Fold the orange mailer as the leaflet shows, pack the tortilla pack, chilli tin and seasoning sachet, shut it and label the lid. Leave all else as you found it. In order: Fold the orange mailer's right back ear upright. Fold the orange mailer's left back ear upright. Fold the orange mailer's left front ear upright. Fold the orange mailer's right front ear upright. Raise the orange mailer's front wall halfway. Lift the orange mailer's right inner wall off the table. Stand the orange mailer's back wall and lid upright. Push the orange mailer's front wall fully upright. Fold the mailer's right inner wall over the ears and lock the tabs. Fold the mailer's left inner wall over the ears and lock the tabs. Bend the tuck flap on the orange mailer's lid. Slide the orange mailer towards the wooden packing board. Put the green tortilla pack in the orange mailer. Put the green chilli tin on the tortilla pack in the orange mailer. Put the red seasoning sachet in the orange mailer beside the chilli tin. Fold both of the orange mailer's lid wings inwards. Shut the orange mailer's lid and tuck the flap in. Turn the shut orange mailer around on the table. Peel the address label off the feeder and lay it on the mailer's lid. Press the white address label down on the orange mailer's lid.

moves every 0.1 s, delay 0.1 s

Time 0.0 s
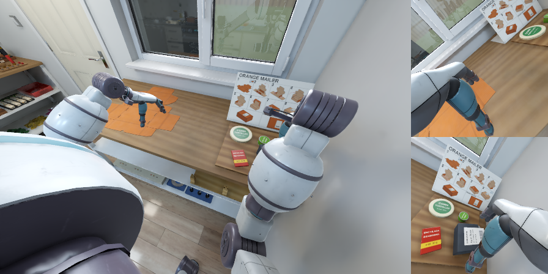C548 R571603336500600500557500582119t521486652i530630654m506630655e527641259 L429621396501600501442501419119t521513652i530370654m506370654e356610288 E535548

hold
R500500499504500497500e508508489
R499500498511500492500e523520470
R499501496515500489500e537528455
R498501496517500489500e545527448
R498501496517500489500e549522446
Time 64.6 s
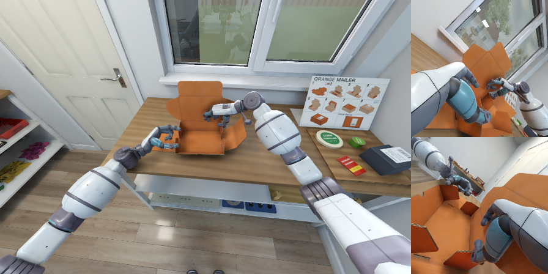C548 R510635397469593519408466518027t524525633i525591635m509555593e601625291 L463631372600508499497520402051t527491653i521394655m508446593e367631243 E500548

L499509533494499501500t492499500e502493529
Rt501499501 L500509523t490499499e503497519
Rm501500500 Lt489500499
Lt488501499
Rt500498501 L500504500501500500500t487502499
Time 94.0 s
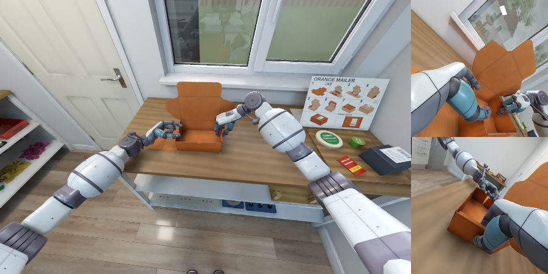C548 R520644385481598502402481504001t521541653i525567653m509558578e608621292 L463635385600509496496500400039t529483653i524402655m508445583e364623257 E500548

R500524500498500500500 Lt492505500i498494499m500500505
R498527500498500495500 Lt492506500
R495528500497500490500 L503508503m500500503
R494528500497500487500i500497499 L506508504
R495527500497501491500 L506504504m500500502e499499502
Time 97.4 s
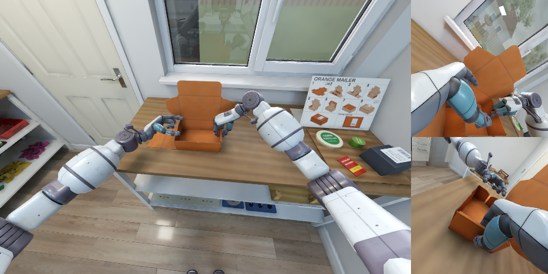C548 R519645384490599501401490505000t521542654i525569654m509556578e607619294 L464624384599509495495501400064t521499654i521385655m508446593e359617257 E500548

R501502500i500501500 L484500506511512509500t500490500i500510500
Rt500499500 L484502506512512510500t500491498i500511494
R501502500t500499500i500501500 L485502505512512510500t500491493i501511488
R501498500m500501500 L485501505512512510500t502491487i503509484e502492519
R501482500t500496500i499504500 L484500505512512510500t502490483i502506489
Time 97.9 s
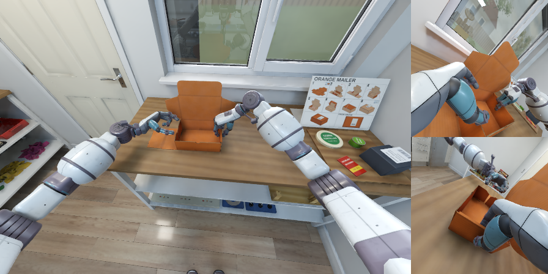C548 R520645384490599501401490505003t521540654i525571654m509556579e607618294 L457625385594528481475519405040t522485649i522403646m508446593e361615265 E500548

R501465500t501493499i499509500m500500502e506486510 L484501505512512510500t501495489i501503492
R500455500i499511501m500498509 L485500504512513510500t501495493i501502497
R496460499t500496500i499508501m500496508 L486501504512513510500t501492496i499500507m500500499
R481478500499500497500m499499508 L486502504512512510500t500500499i500500501m500500501
R464498502499501495500m499502505 L485502504512512510500t500502502i500501498m500501500
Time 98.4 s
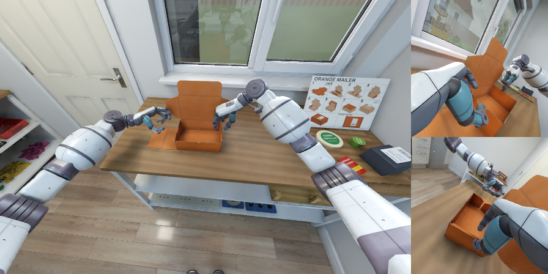C548 R519627384490599501401490505014t521533653i523582655m509553587e608611300 L449625387582549470451533419026t524473633i524407641m508446592e363610275 E500548

R453515503499502494500i499501500m500502504 L484504504512512510500t500496502i502508494m500500498
R454521503500502495500m500500503 L485504504512512510500t501486498i502514494m500501496
R464526502500501496500i500501500 L486506503512512511500t502482493i503517493m500500496
R476530501500501497500m500499502 L488506502512512511500t500506498i499493501m500500502
R489534501 L488507502512512510500t499512501
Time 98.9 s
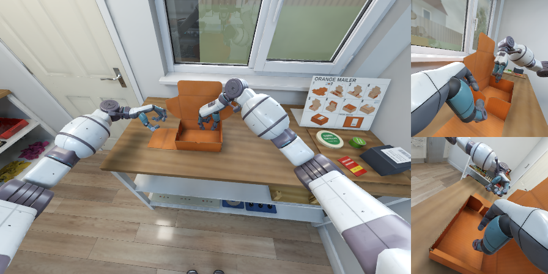C548 R499635385499600499400499507016t521533653i523583655m509554592e594614306 L441628389565569468431538439006t525461631i527424631m508446589e366605283 E500548

R496537500 L488509502512513510500e502488514
R500536499 L487510502512513510500e501487513
R500533499 L487511501512512511500e501489510
R500525500501500500500 L487512501512512511500
R500521500 L488514500512512510500
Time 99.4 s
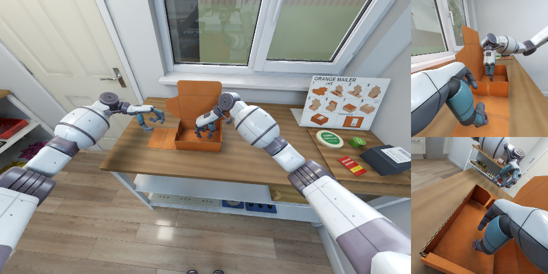C548 R497652385500600499400500508016t521532653i523583655m509554593e592619302 L433634390546585474414535464027t524474633i525409635m508446593e366600289 E500548

R501517499 L488516501512512510500
L488517502512512510500
L488517503512512510500
Rt501501500 L488517502512512510500
L487516502512512510500
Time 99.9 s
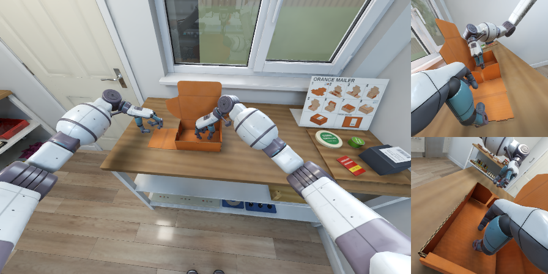C548 R497652386500600500400500508016t521532653i523583654m509554593e592619303 L426642391526596486404525490027t524475633i525409635m508446593e366599291 E500548

Rt501502500 L488516503512511510500
L492521502509508508500
Ri499502501 L497525502505505505500
L499524502502503502500
Rt501503500 L500520503e503503501
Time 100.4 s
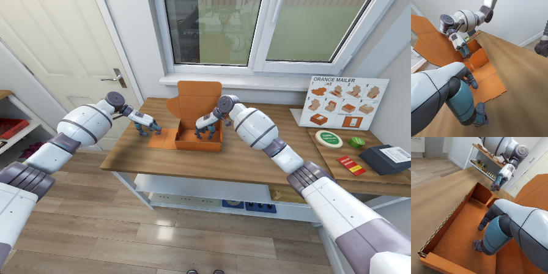C548 R497652386500600500400500508016t521532653i523583654m509554593e592619303 L422653392512599499401513507027t524475633i525409635m508446593e367600291 E500548

L500512502
Rt502503500
hold
Lt500501501
Ri499502501
L500506502
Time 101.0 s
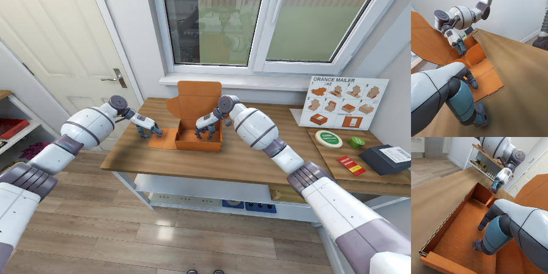C548 R497652386499600500400499508016t521532653i523583655m509554593e592619303 L422656392511599500401511508026t524474632i525409635m508446593e366600291 E500548

Ri499503501 L500507502t501502501
Rt502503500
L500507502t501502502
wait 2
Rt503503500 L503507501t500502503
L507507501
Rt503503499 L510508500
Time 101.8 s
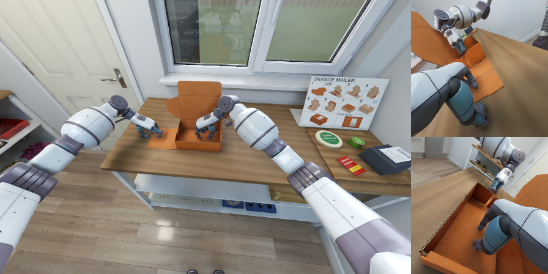C548 R497652386499600501400499508015t521532653i523583655m509554593e592620303 L422656392511599500401511508028t524475633i525409635m508446593e367600291 E500548

L511508500499499498500t501501502
L511508499
Ri499504501 L511508499
L508505500
Ri499505501 L506503501t501500501
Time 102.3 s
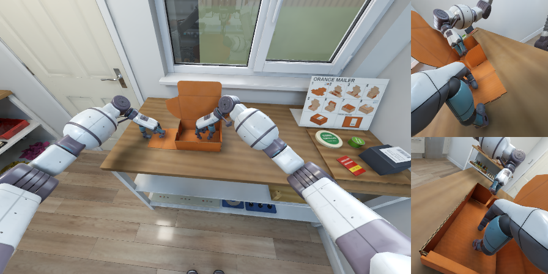C548 R497652386498600501400498508015t522533653i523582655m509554593e592620303 L426655391511599500401511507029t524477635i525409635m508446593e367600291 E500548

L506500501
Rt502503500 L506497501499500496500t501498500
L505493501499500493500t501496499
Ri499506501 L504491501499500490500t501495497
L504493501t501494496
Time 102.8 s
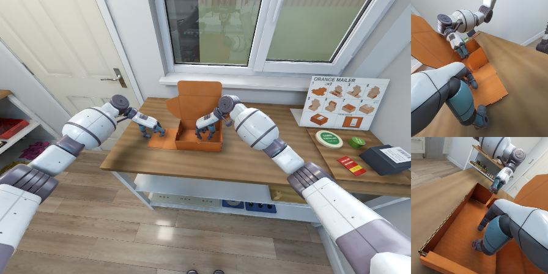C548 R497652386499600500400499508015t522533653i523582655m509554593e593620303 L427652391518598499402518507032t524479636i525409635m508446593e367601290 E500548

Lt501493496
Rt502503500 Lt502492496
Ri499507501 L506503501499500499500t501492496
Lt501492495
Ri499507501 Lt501492495
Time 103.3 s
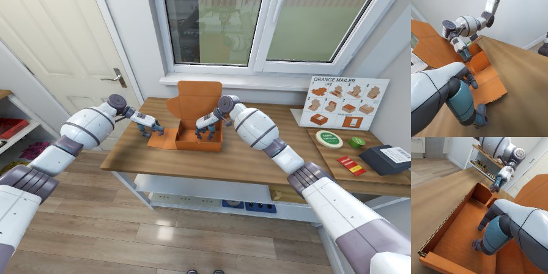C548 R497652386499600500400499508015t522533653i523582654m509554593e593619303 L427651391521598499402521507029t524477634i525409635m508446593e367601290 E500548

Ri499507501 Lt501492496
Ri499508501
Rt501504500 Lt501493497
Ri499508502 L509499500499500496500
Rt500504500i499502501m500500499 L510492500499500488500
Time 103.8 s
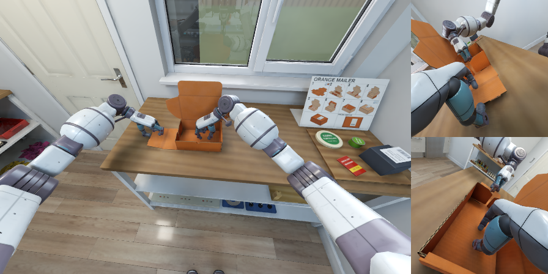C548 R498652386500600500400500508015t522533653i523583654m509554593e593619303 L427650391522598499403522507028t525475633i525409635m508446593e367601290 E500548

Rt500508498i500496499m500500497 L511487500498500482500t499498500i500501500
Rt501510498i501493499m500499496 L511487501498500480500t499496500i500504499m500500499
Rt501508498i501496499m500500496 L512489501498500479500m500500497e508512499
Rm500500496 L513491501498500479500t500497500m500500497
R501516500t500504500i500502501m500500496 L513492501498500480500i500501500m500500497
